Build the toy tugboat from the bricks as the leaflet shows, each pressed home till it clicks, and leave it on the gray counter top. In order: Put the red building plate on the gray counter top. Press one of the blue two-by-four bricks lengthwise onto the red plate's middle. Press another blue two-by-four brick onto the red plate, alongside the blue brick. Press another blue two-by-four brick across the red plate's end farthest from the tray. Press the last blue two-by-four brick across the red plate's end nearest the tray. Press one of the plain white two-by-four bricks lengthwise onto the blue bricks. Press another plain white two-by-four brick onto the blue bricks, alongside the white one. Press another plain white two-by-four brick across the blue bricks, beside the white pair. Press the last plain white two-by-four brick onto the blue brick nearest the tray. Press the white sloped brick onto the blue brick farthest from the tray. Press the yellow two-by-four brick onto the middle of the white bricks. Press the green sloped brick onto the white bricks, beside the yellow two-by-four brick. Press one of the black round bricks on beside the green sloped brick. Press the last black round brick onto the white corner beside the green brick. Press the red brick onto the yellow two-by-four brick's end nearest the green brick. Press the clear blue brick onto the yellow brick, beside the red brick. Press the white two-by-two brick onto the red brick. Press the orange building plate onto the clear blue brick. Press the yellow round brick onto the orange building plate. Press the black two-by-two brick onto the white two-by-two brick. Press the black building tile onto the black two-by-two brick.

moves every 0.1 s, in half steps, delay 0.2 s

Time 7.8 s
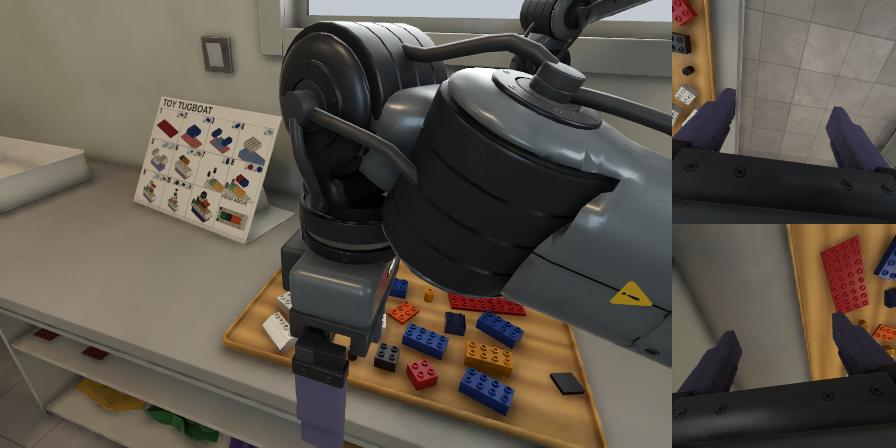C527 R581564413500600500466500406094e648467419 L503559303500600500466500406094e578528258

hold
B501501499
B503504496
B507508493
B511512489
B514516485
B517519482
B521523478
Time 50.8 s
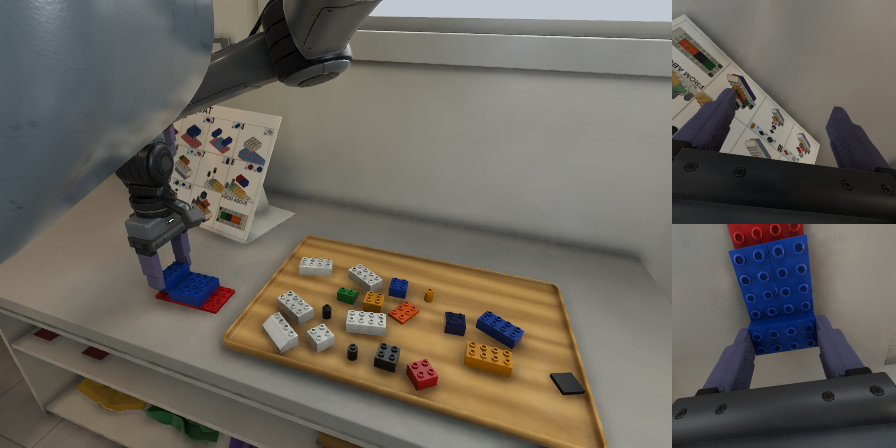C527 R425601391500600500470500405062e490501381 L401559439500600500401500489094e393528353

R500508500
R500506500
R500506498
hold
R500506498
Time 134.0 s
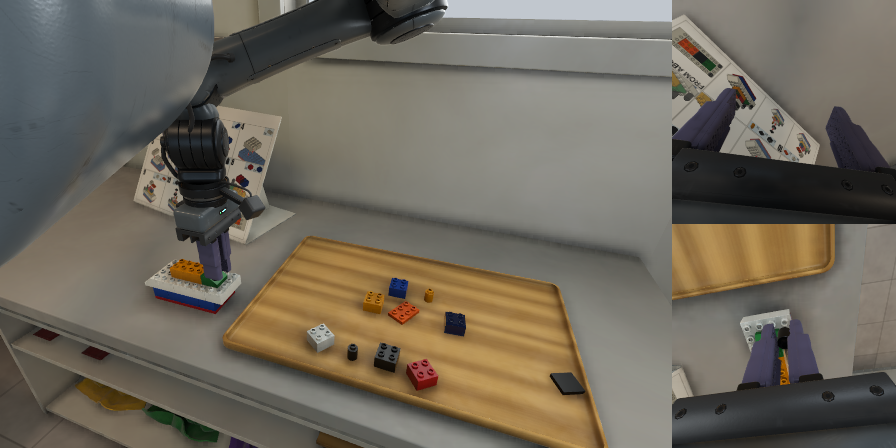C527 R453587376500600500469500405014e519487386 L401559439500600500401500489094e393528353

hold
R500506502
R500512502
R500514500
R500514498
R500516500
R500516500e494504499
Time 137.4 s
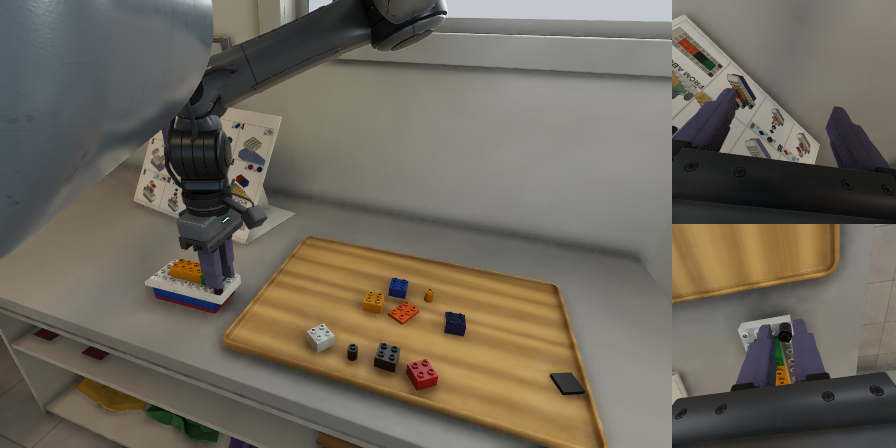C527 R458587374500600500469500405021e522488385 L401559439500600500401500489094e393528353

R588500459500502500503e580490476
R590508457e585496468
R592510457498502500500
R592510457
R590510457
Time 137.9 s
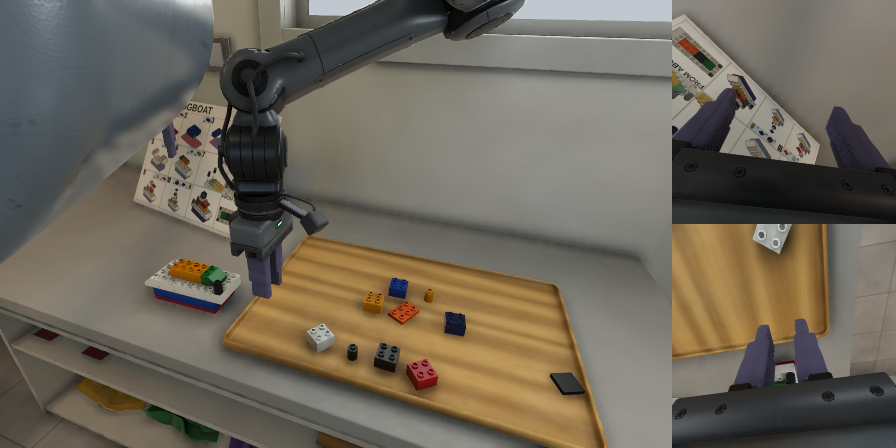C527 R480587364500600500468500405024e545485378 L401559439500600500401500489094e393528353

R588510459500502500500
R581512462
R573518465
R562524472e562510427
R545530482
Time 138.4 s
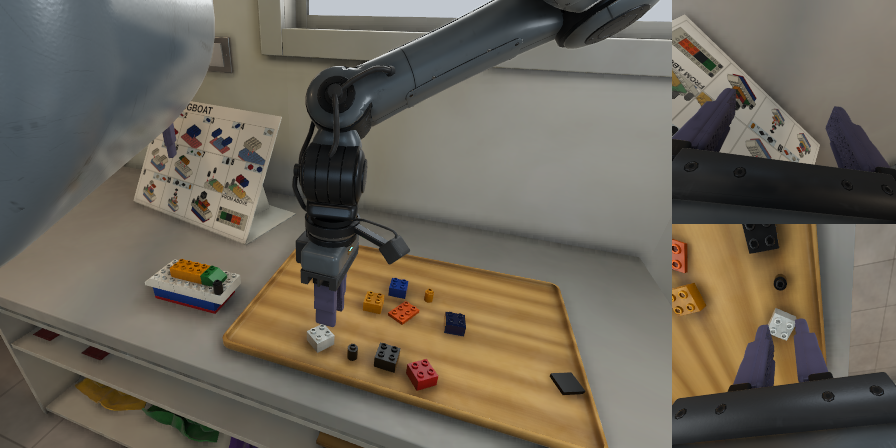C527 R503591354500600500467500406024e569486360 L401559439500600500401500489094e393528353

R524530489
R508520497
hold
hold
hold
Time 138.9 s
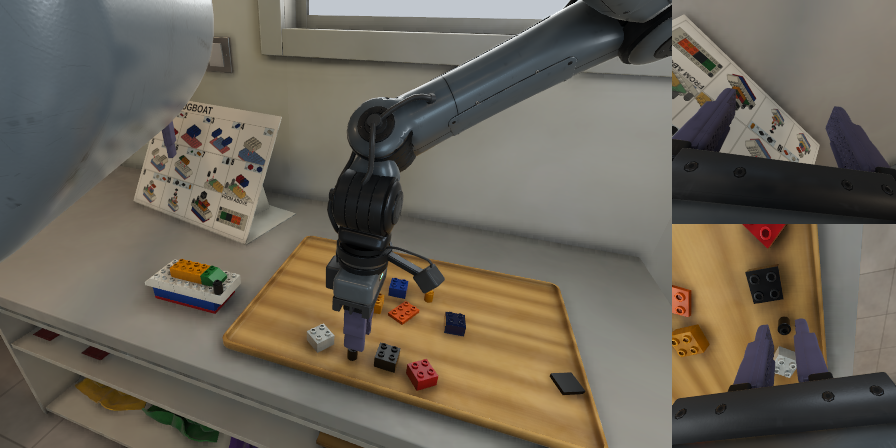C527 R510597351500600500467500406024e574488352 L401559439500600500401500489094e393528353

R498516500
R498530502
R500534500
R502528500
R500516500
hold
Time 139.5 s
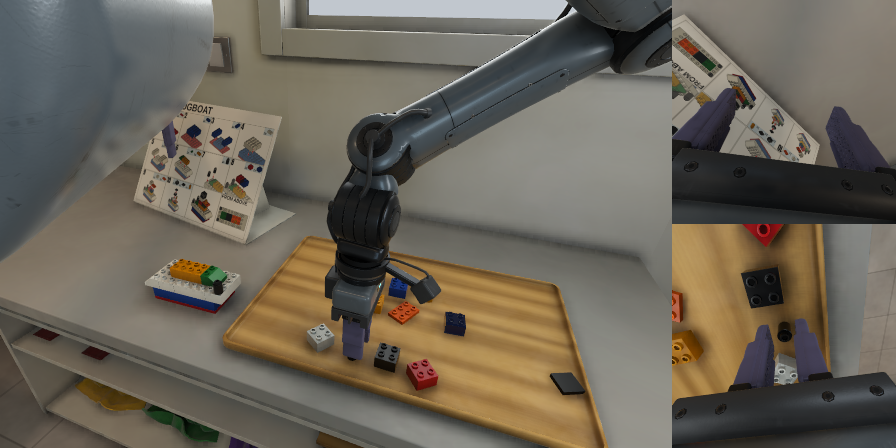C527 R510603351500600500467499406024e573491353 L401559439500600500401500489094e393528353

hold
R500500500500502500476
hold
hold
hold
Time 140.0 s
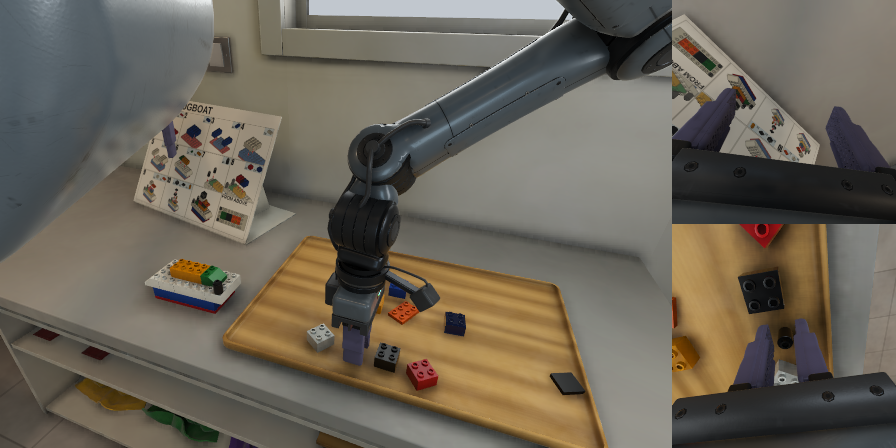C527 R510604351500600500466500406024e573492353 L401559439500600500401500489094e393528353

hold
hold
hold
hold
R500478500
R493456505
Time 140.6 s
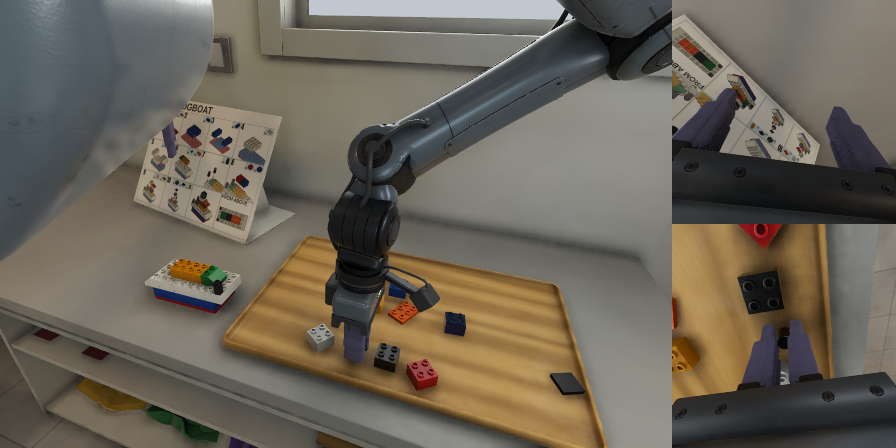C527 R510604351500600500466500406014e573492353 L401559439500600500401500489094e393528353

R471446523500498498500
R442446541e451486564
R420456556e427488583
R416470562500498500500e417490580
R414478562e414494570
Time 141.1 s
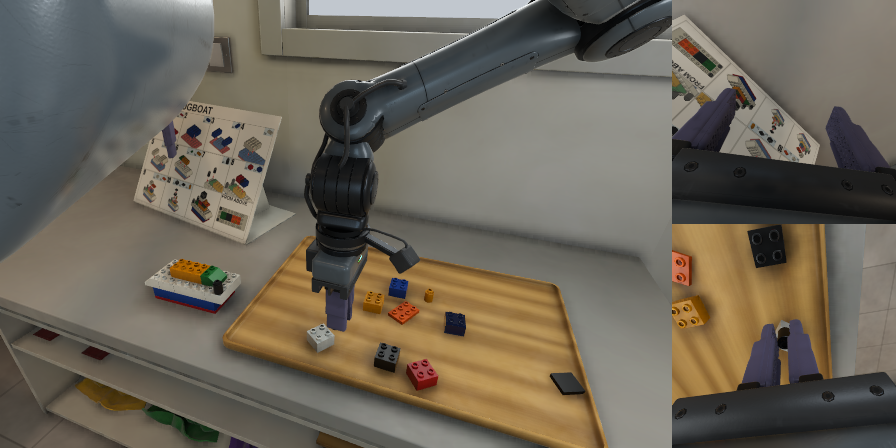C527 R496590361500600500467500406014e564488364 L401559439500600500401500489094e393528353

R411480563e412494561
R409480563500498500500
R412480561
R418482558
R424486555502498500500
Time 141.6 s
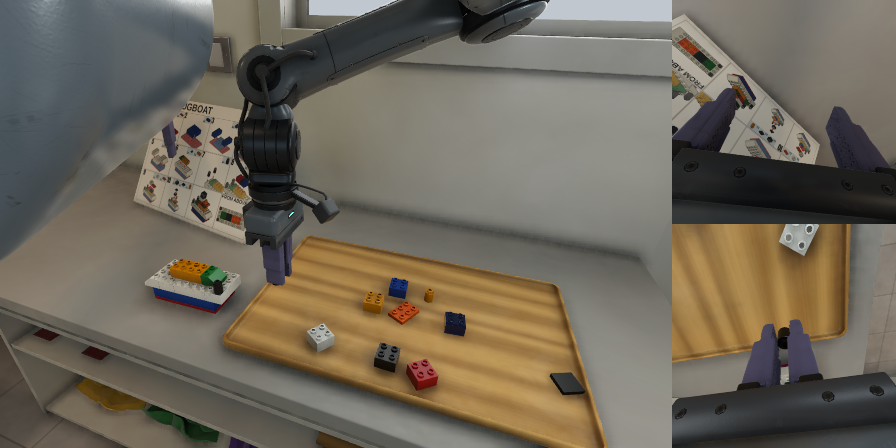C527 R474585376500600500468500405014e540486380 L401559439500600500401500489094e393528353

R433496548
R445506539500498502500
R465516524e461502509
R484522512500500500500e479508503
R495516505e492506501
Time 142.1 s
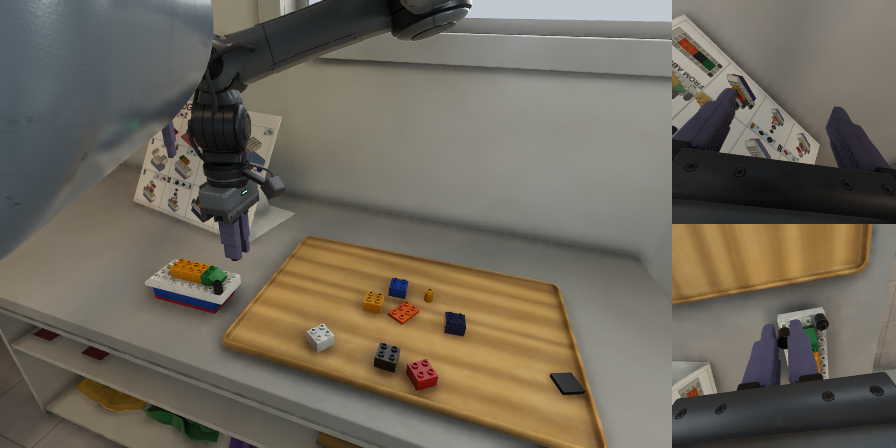C527 R457585387500600500470500405014e524486385 L401559439500600500401500489094e393528353

Re498504500
R500500500
hold
hold
R500506500
R500512500
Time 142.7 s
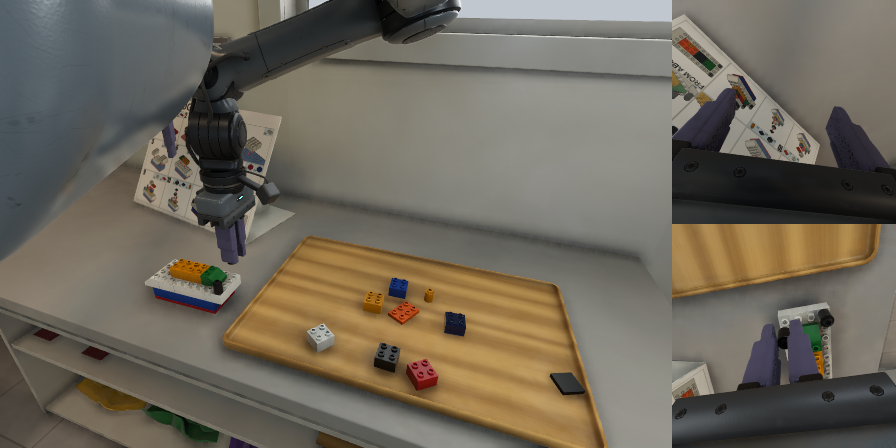C527 R457587388500600500470500405014e523487385 L401559439500600500401500489094e393528353

R500514498
R502514500
R500516500
R500516500
R500514500
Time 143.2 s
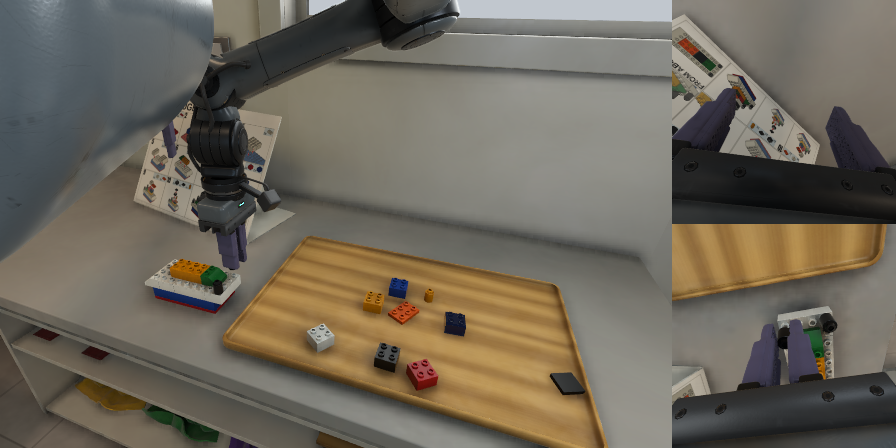C527 R457591388500600500470500405014e522490384 L401559439500600500401500489094e393528353

R500512500
R500508500
R500506500
R500504500
hold
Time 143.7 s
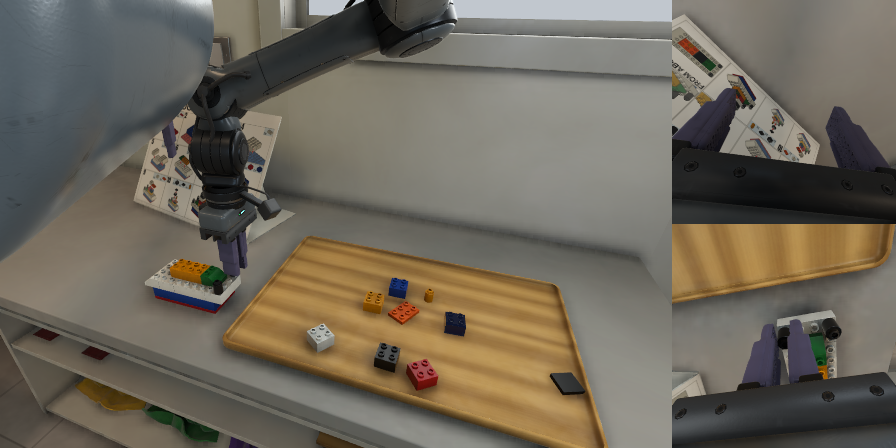C527 R457594388500600500469500405014e522491384 L401559439500600500401500489094e393528353

hold
R498508500
R498512500
R498510500
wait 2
R498504500
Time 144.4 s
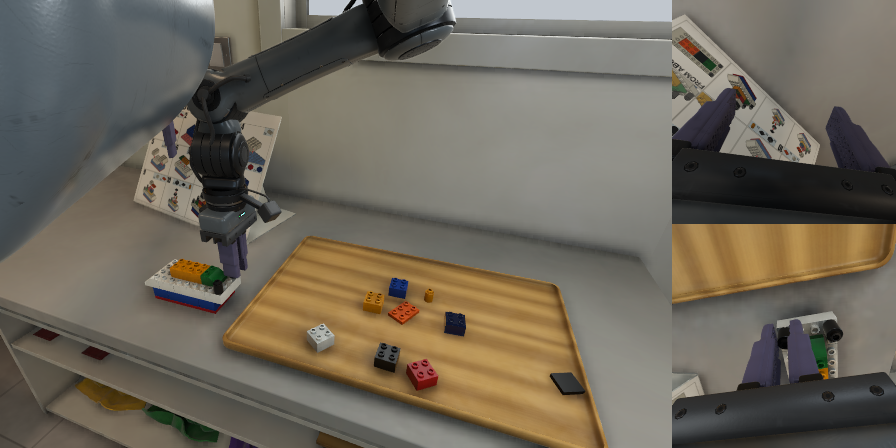C527 R457595388500600500470500405014e522492384 L401559439500600500401500489094e393528353

R500500500500500500510
R500500500500500500507
hold
hold
hold
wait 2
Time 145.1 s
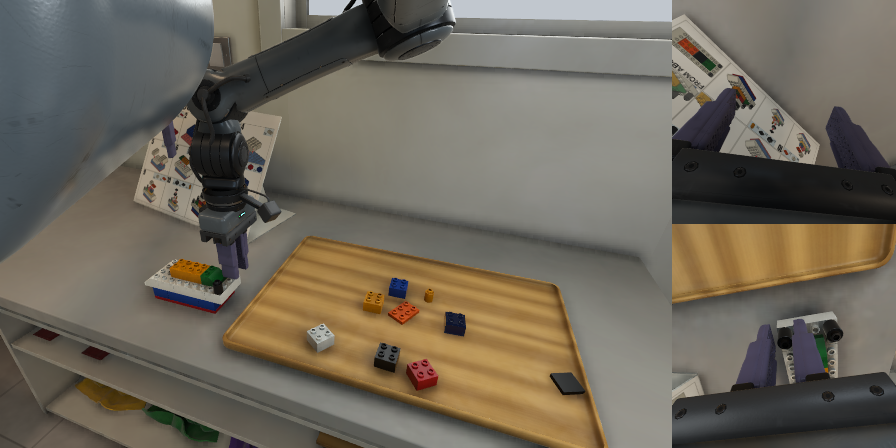C527 R457595388500600500470500405021e522492384 L401559439500600500401500489094e393528353

hold
R502480500
R507462495500498500503
R533458480500492500500
R563466462500486500505e566470488
R583482450500482500500e579474480
R587498447500478500500
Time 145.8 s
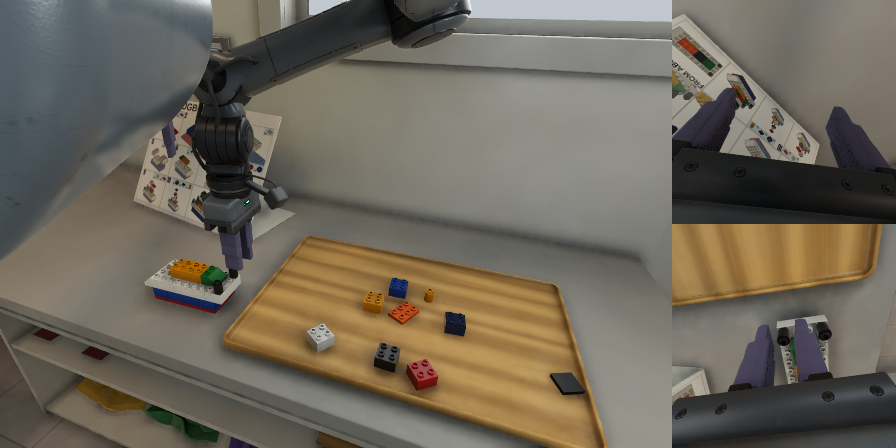C527 R464587383500600500475500403026e530486383 L401559439500600500401500489094e393527353

R588504445500478500500
R588506445500478500505
R588508445498478500500
R588508445498480500500
R590506445500480500500
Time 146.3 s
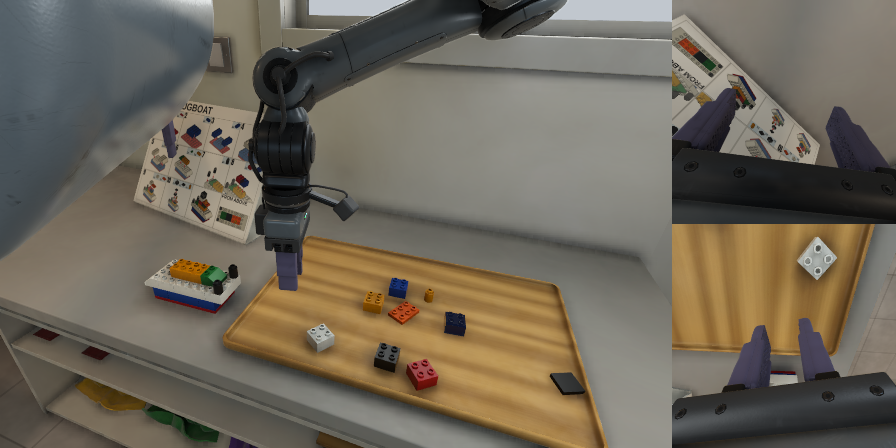C527 R488587369500600500496500400031e554485372 L401559439500600500401500489094e393528353

R590506445500478500505e583488422
R588508445500478500500
R585508446500478500500
R583508446500480500500
R581510450500480500504e562494375
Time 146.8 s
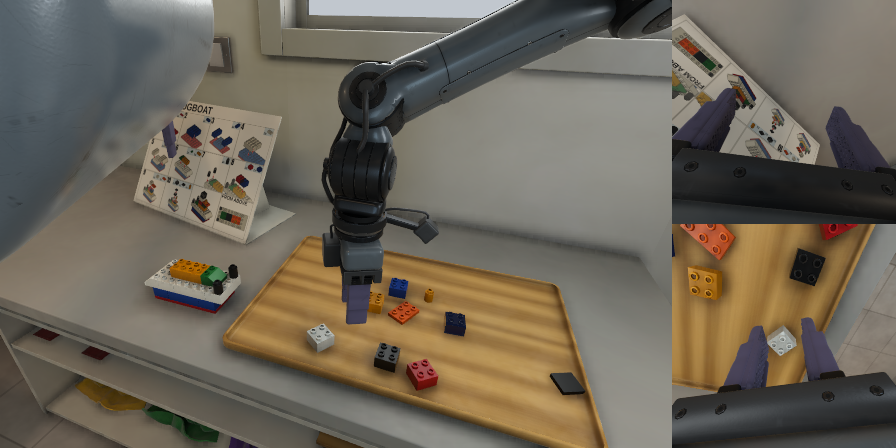C527 R513589354500600500516500401036e577482349 L401559439500600500401500489094e393528353

R574516455500482500500e547494383
R566520460500484498500
R544526473500488498500
R524532487500494500500
R510522497
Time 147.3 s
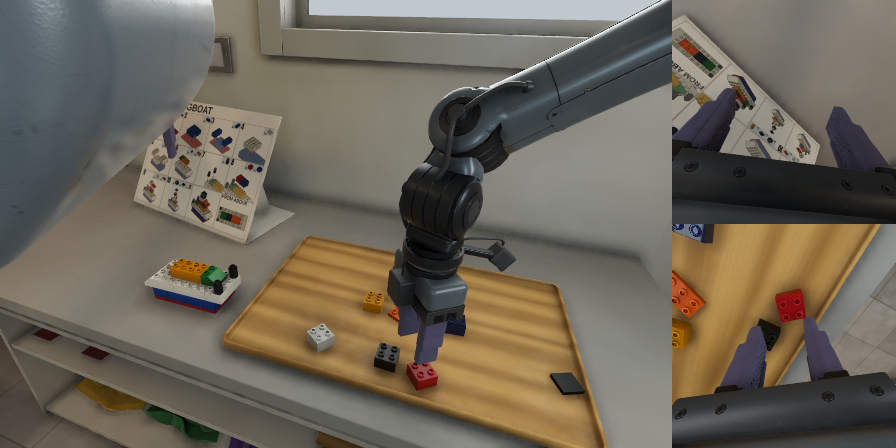C527 R531594343500600500531500405040e589480323 L401559439500600500401500489094e393528353

hold
hold
hold
R498516500
R498530500500498500500
R500534500
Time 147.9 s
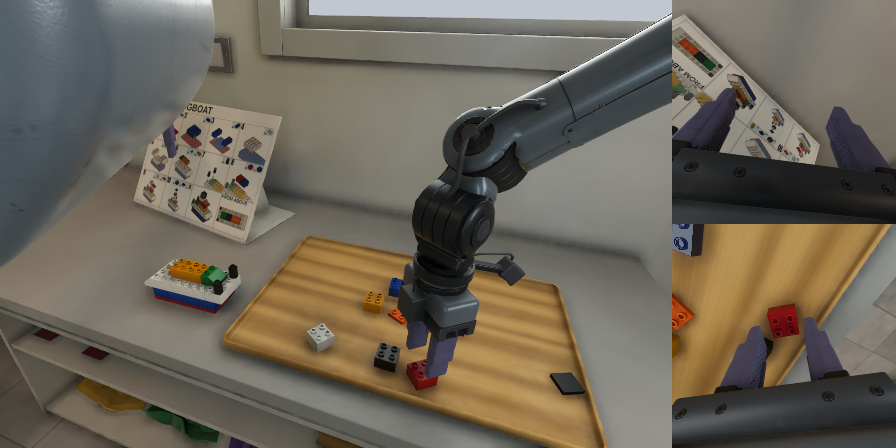C527 R533597342500600500532500405040e589481323 L401559439500600500401500489094e393528353

R500528500
R500516500
hold
hold
R500500500500500500477
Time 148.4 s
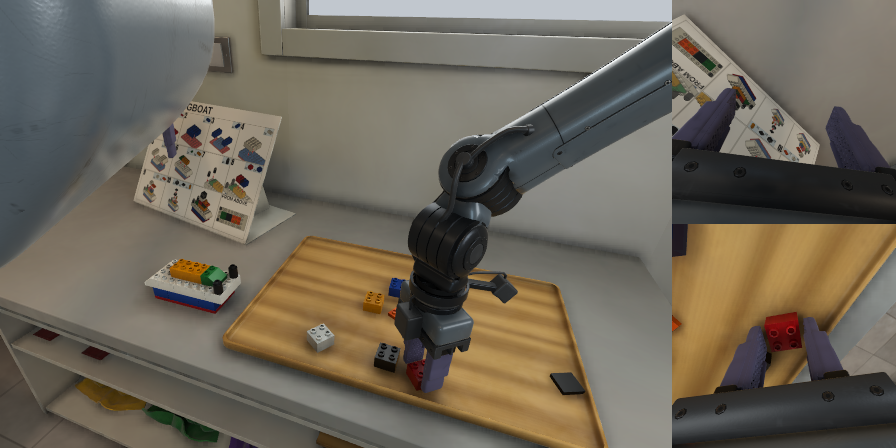C527 R532604342500600500532500405040e588483327 L401559439500600500401500489094e393528353

hold
hold
hold
hold
hold
hold
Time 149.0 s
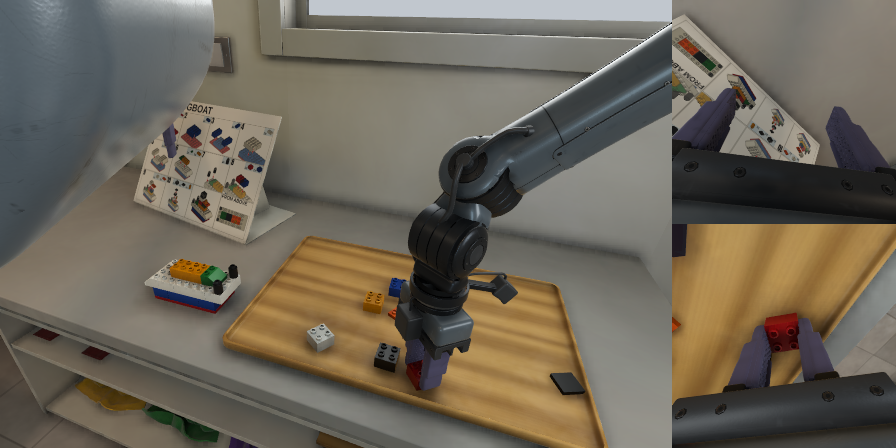C527 R532604342500600500532500405030e588483327 L401559439500600500401500489094e393528353

hold
R500480500
R496460501500502500500
R472450515500506500500
R444448529500512500500
R422460540500514500500e465522586
R414474543498516500500
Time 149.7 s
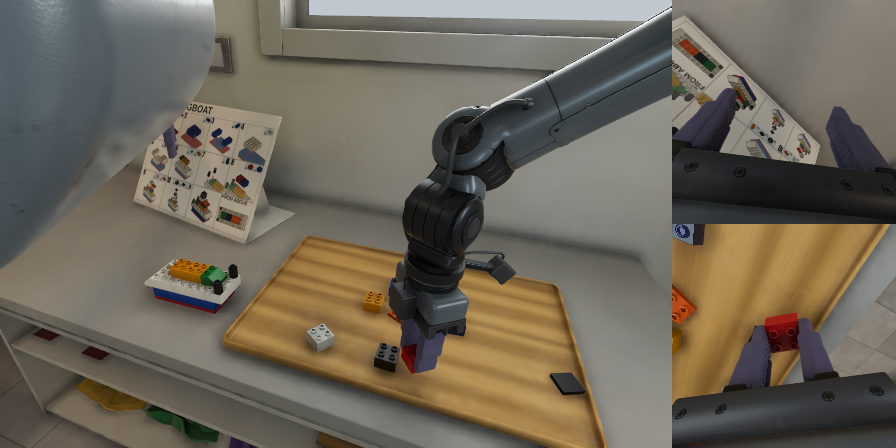C527 R524592346500600501526501404030e587482329 L401559439500600500401500489094e393528353

R408482543498518500500
R410482545500518500500
R410482545500518500500
R410484545500520500500
R410484545500520500500e413504584
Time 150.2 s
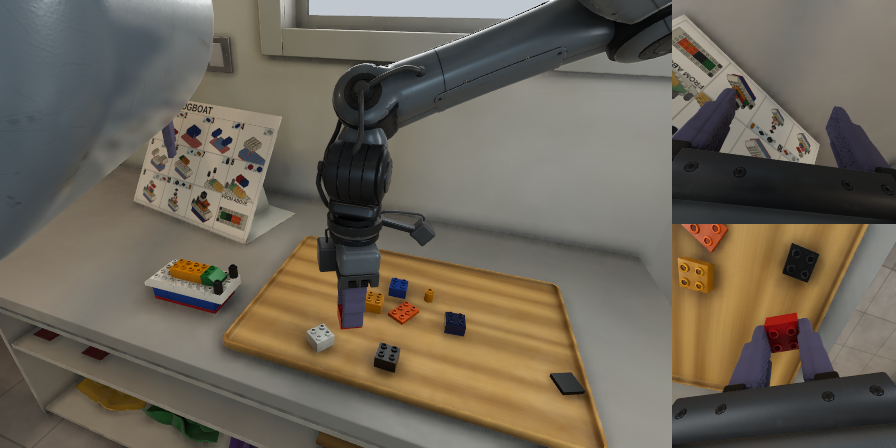C527 R502588357500600500512500401030e569489358 L401559439500600500401500489094e393528353

R410482545500518500500e407486581
R412482545500518500500e404480570
R410484545500518500500e403472562
R410484545500518500500e405470552
R410482545500518500500e408478541
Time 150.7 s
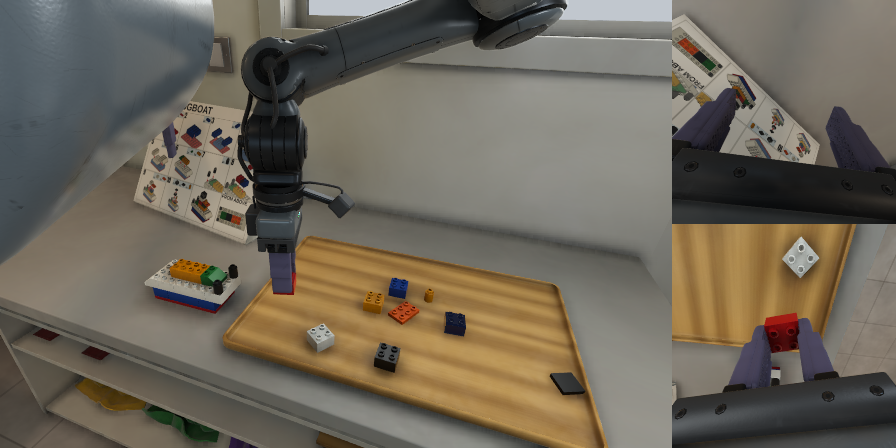C527 R474583370500600500493500400030e543486378 L401559439500600500401500489094e393528353

R412482543500518500500e409474533
R412484543502516502500e410468527
R418488542502516502500
R425492537500516500500
R435500532500512500500
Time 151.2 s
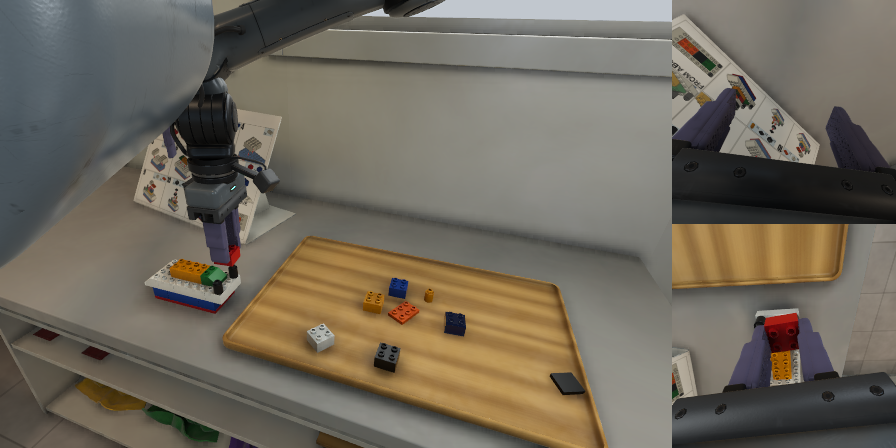C527 R452579381500600500478500402030e518479387 L401559439500600500401500489094e393528353

R448508528500510500500
R468518516
R485522508500504500500
R496516503
hold
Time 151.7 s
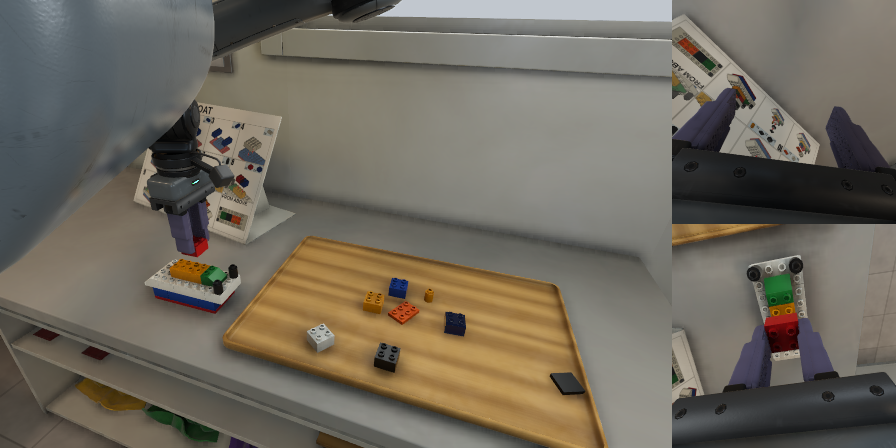C527 R440582387501600499470500405030e506482387 L401559439500600500401500489094e393528353

hold
hold
R500506500
R500512500
R500514498
R500514498
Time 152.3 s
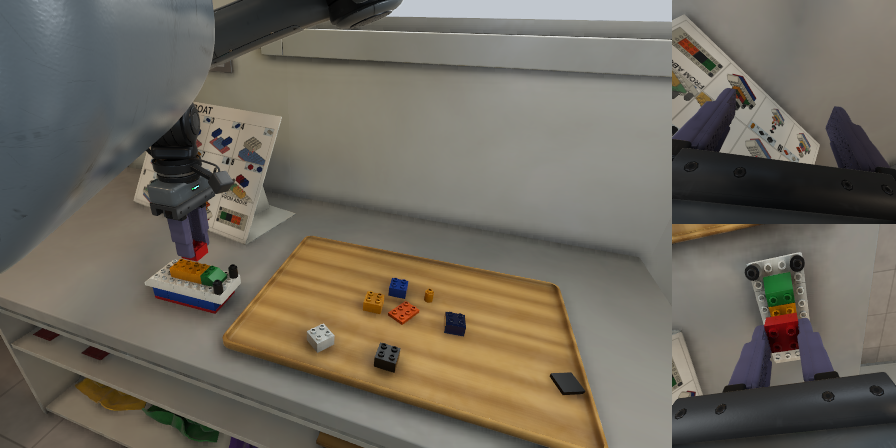C527 R440584387500600500470500405030e506484387 L401559439500600500401500489094e393528353

R500516500
R500516500
R500514500
R500510500
R500508502
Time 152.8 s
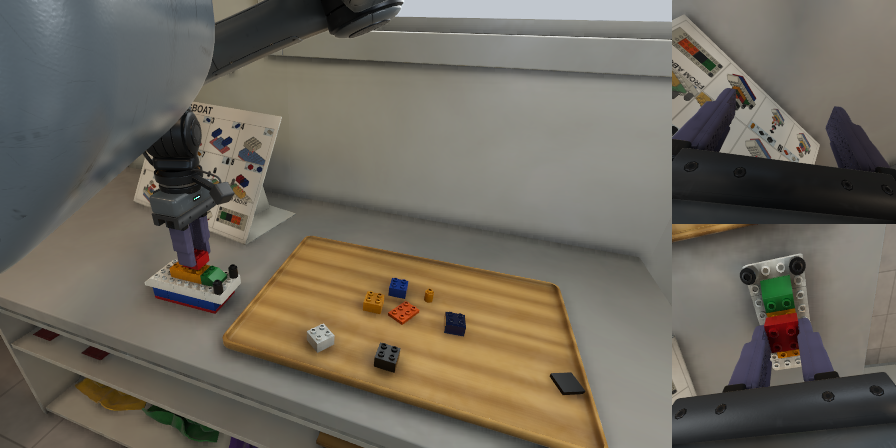C527 R440588387500600500470500405030e505486387 L401559439500600500401500489094e393528353

R500506502
R500506500
R500506498
hold
hold
R502514496
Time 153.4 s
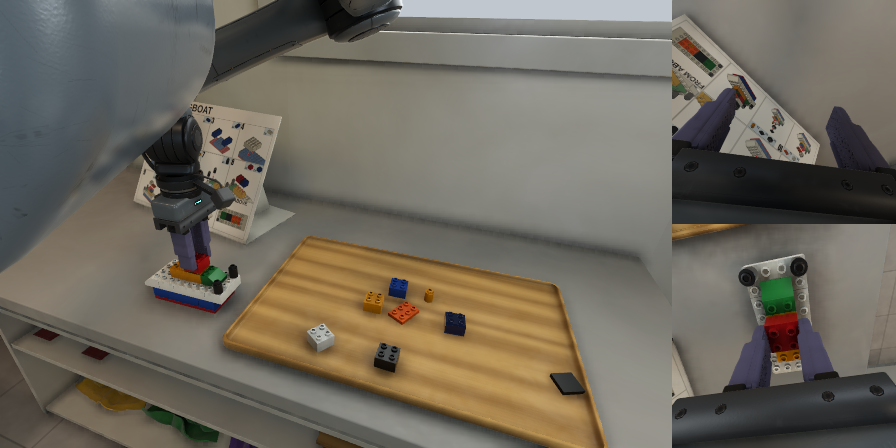C527 R440589387500600500470500405030e505487386 L401559439500600500401500489094e393528353

R502522496e498506498
R503522494500500500500
hold
hold
hold
R502510498
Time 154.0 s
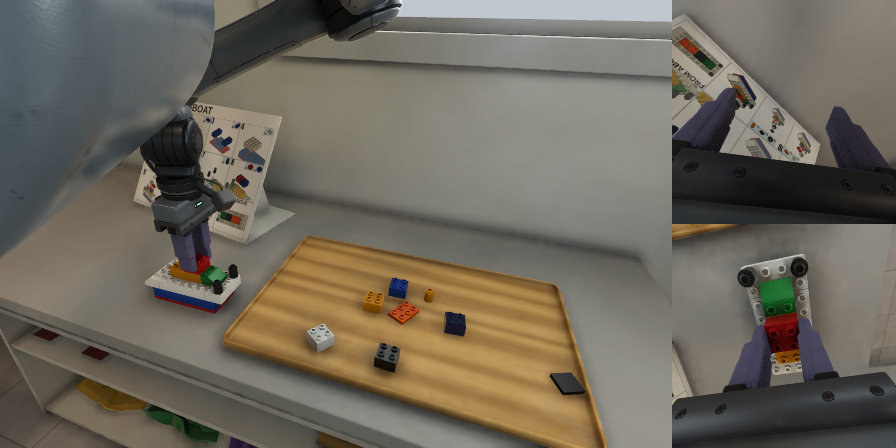C527 R440590387500600500469500405030e505487386 L401559440500600500401500489094e393528353

R500502500500500500510
R500500500500500500507
hold
hold
hold
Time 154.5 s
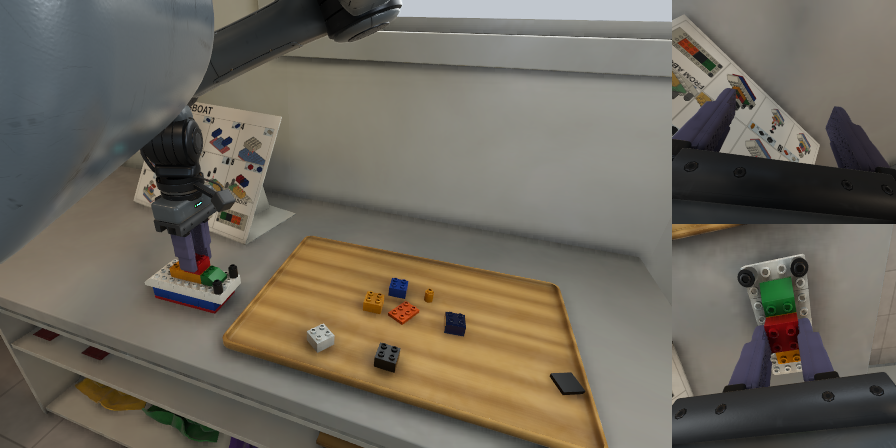C527 R440590387500600500470500405037e505487386 L401559439500600500401500489094e393528353

hold
R502480500
R508460499
R541458493500498500500
R574468485
R597486482500498500500e592478492
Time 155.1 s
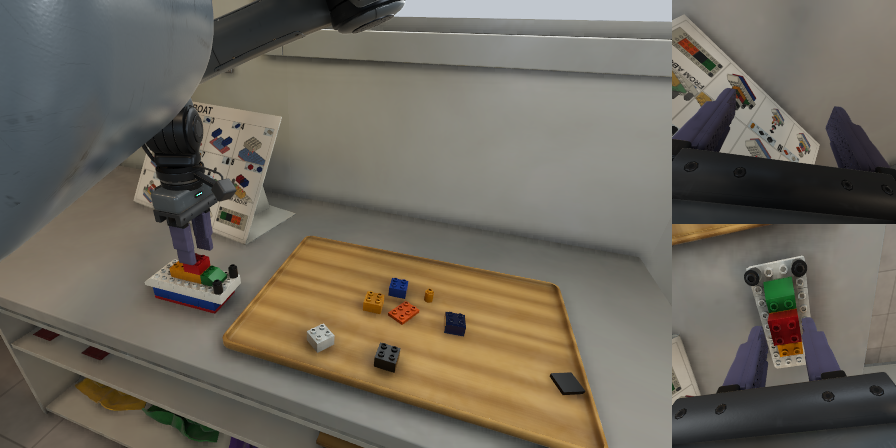C527 R446583386500600500470500404037e510483387 L401559439500600500401500489094e393528353

R601502481
R603508481500498500500
R603510481498498500500
R603510481498498500500
R603512481500498500500e592492455
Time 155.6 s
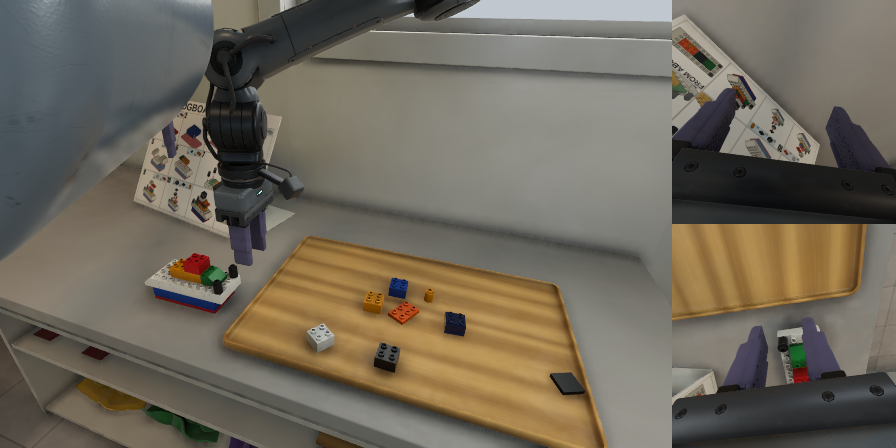C527 R474583381500600500472500404037e537480382 L401559439500600500401500489094e393528353

R601510481500498500500
R603510483500498500503
R603510481500498498500
R603510481500498498500
R603510481500498500500e575492419
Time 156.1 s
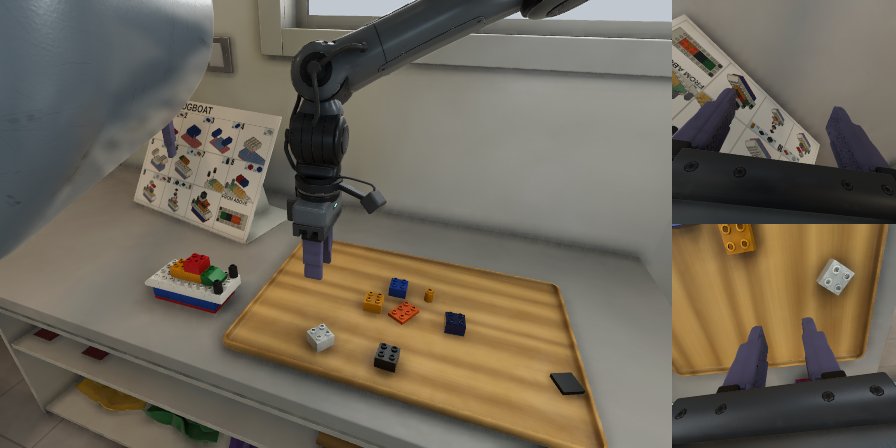C527 R500586377500600500474500404037e563479366 L401559439500600500401500489094e393528353

R603510481500498500500
R603510483500498500500e567504402
R603510481500498500500
R601510481500498500500
R595512482500498500500
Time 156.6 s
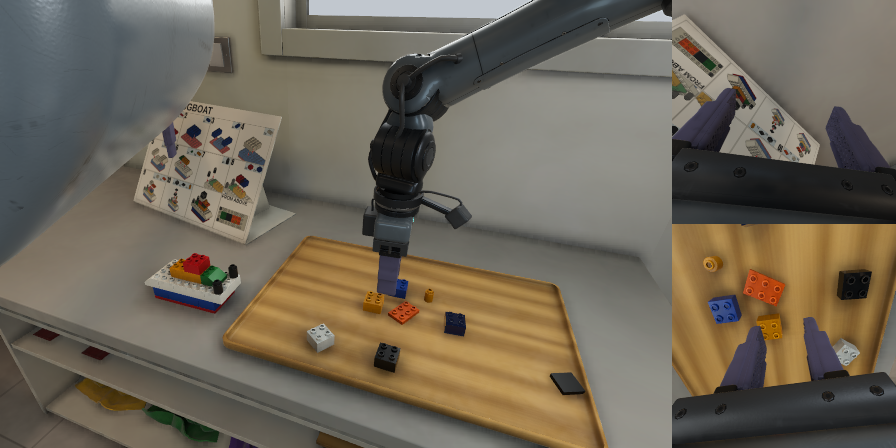C527 R528588372500600500476500403040e582478341 L401559439500600500401500489094e393528353

R585518485
R574524487500498500500
R551530492
R527532495
R510520499
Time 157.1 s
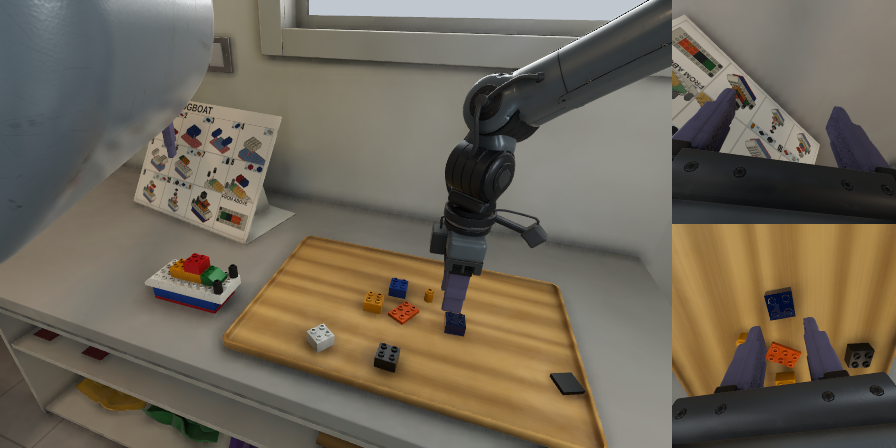C527 R550594368499600500477500403040e589478325 L401559439500600500401500489094e393528353

R502508498500500498500
hold
hold
R500514502
R500530502
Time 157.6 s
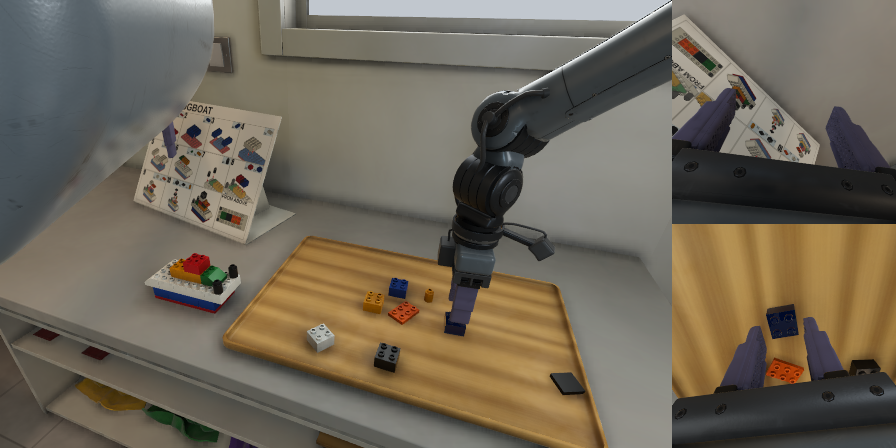C527 R551597368500600500477500403040e589479325 L401559439500600500401500489094e393528353

R498534500
R500528498
R500516500
hold
hold
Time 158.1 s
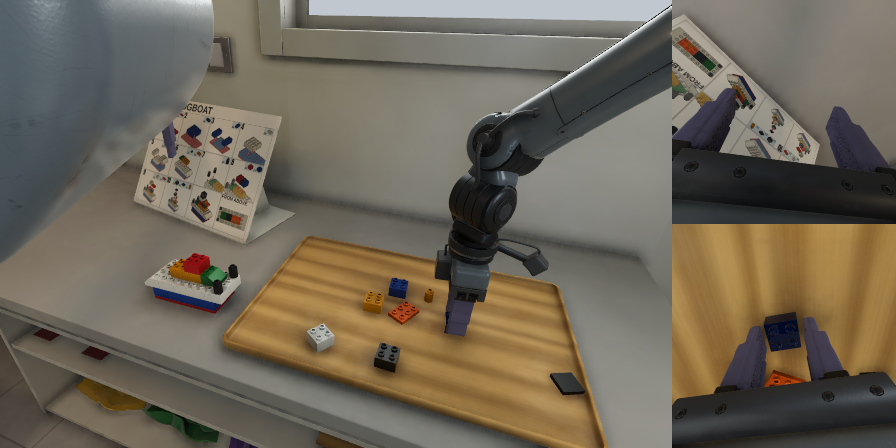C527 R551604368500600500477500403040e587481330 L401559439500600500401500489094e393528353

R500498500500500500477
hold
R500500500
hold
hold
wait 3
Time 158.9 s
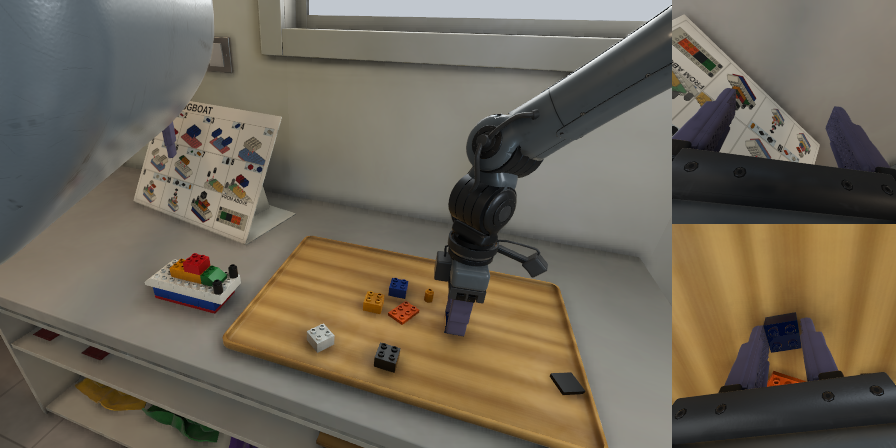C527 R551604368500600500477500403030e587481330 L401559439500600500401500489094e393528353

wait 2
R500480500
R494458501
R465448508
R432450513500502500500
R409462519
